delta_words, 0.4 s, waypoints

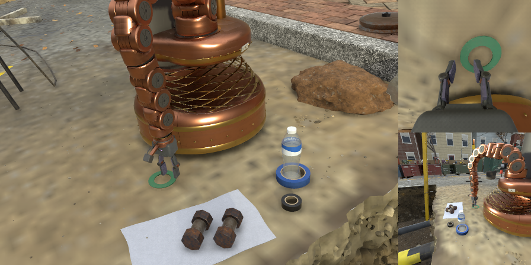R -193 759 1041, 0 100 1, -89 0 46, 39. Camera 802, -6 51 86, 99 12 0

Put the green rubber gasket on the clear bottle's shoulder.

R left 1 down 31 near 1 tipaway 0 open 3
